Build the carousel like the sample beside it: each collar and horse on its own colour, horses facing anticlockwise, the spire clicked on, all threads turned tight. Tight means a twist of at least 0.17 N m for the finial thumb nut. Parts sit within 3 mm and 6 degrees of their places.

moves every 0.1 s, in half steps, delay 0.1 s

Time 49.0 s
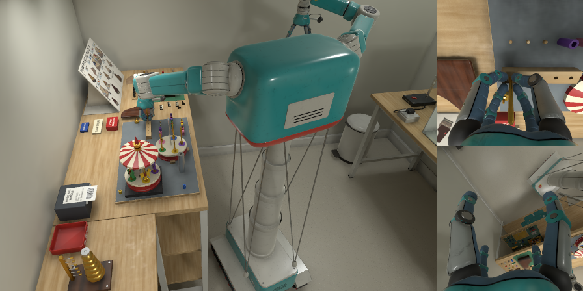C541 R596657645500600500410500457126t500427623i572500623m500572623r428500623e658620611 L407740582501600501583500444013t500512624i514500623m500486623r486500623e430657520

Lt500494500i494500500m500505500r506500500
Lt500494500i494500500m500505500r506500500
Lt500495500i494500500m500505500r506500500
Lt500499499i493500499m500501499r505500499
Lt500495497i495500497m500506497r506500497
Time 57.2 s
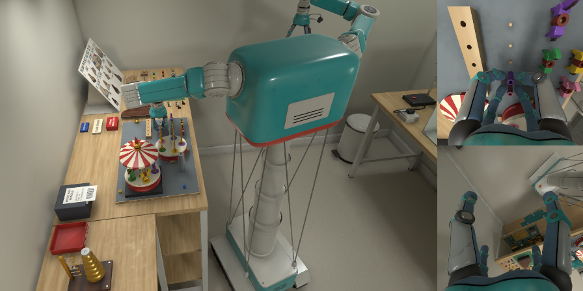C541 R596657645500600500410500457126t500427623i572500623m500572623r428500623e658620611 L426741564501600501557499582023t500518623i519500623m500482623r481500623e421655499

L500500500
hold
hold
L500496498t500496500i496500500m500504500r504500500
Lt500495500i495500500m500505500
Lt500495500i495500500r505500500
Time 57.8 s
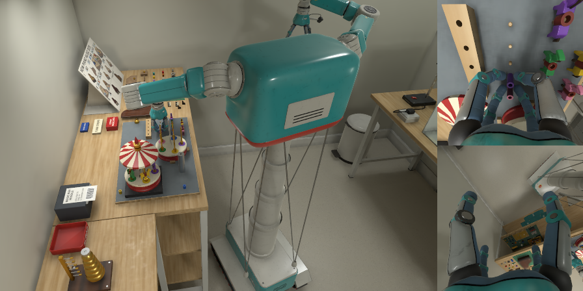C541 R596657645500600500410500457126t500427623i572500623m500572623r428500623e658620611 L426742564501600501557499582020t500517623i518500623m500483623r482500623e422655499

L500498498500500498500t500495500i494500500m500505500r505500500
Lt500495500i494500500m500505500r505500500
Lt500495500i494500500m500505500r505500500
Lt500498500i494500500m500503500r505500500
Lt500497498i496500498m500504498r503500498
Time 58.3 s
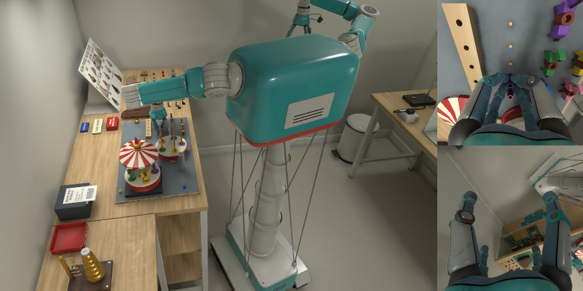C541 R596657645500600500410500457126t500427623i572500623m500572623r428500623e658620611 L426743564502600501557498582009t500511624i511500624m500488624r488500624e422655499

Lt500494496i491500495m500509495r508500495
Lt500493496i491500494m500510494r509500494
Lt500494497m500509495r509500495
hold
Lr508500496
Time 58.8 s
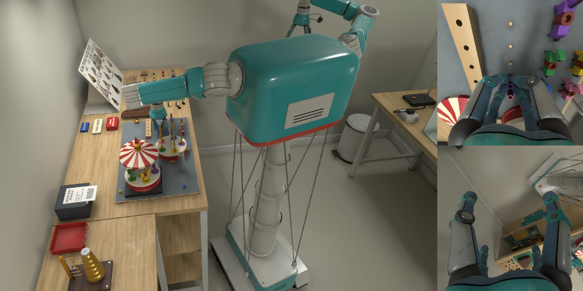C541 R596657645500600500410500457126t500427623i572500623m500572623r428500623e658620611 L426743564502600501557498582007t500510623i509500623m500489623r488500623e422655499

Li493500496
hold
L502494500
L502482498
L504466496
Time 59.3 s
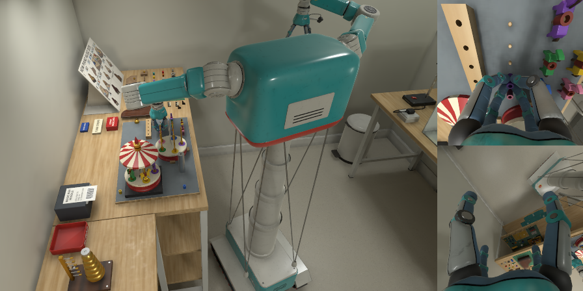C541 R596657645500600500410500457126t500427623i572500623m500572623r428500623e658620611 L426742564502600501557498582008t500510623i510500623m500489623r488500623e422655499

L521446492
L541432486
L554426475
L561426465
L564430458
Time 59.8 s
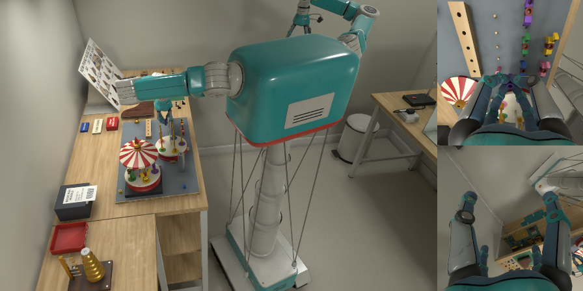C541 R596657645500600500410500457126t500427623i572500623m500572623r428500623e658620611 L436726560501600501557498582008t500510623i510500623m500489623r488500623e418648494

L563434449
L558440441
L552442434
L547448428
L539456423
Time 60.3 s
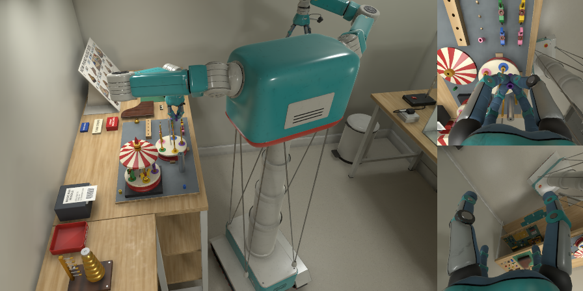C541 R596657645500600500410500457126t500427623i572500623m500572623r428500623e658620611 L451709545501600501557498582007t500510623i510500623m500489623r488500623e416637484

L526470430
L517484443
L509500467m499509495r509500495
L503512486m499509495
Lm499509496r509500496
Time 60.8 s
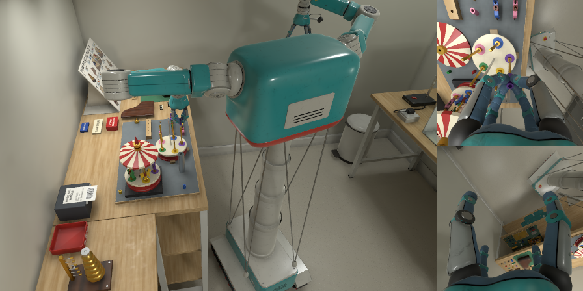C541 R596657645500600500410500457126t500427623i572500623m500572623r428500623e658620611 L456705530502600501557498582007t500510623i510500623m500489623r489500623e416629473

L500502498m499508496
L500498498m499508496
Lm499509495
Lm499509495
L500500500498500502500m498509495
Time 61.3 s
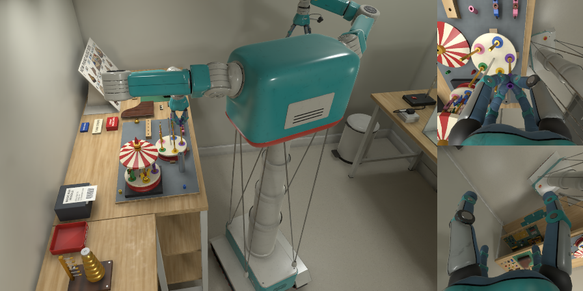C541 R596657645500600500410500457126t500427623i572500623m500572623r428500623e658620611 L456706530502600501557498582007t500510623i510500623m500489623r489500623e416630473

L500502502496500502500i493500497m498508496
L500504500m498508496
L500504500m498508496r509500495
L500504498m498508496
L502506498m498508496
